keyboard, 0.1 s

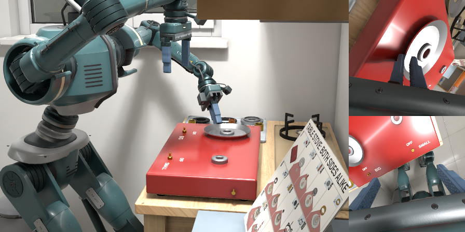R 4 253 1491, 0 100 0, -43 0 -90, 110. L 146 504 1786, 21 75 -63, 24 -67 -71, 12. Base. Camera 602, 0 26 97, 100 1 0

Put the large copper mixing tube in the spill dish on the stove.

L> a2 r4 w3
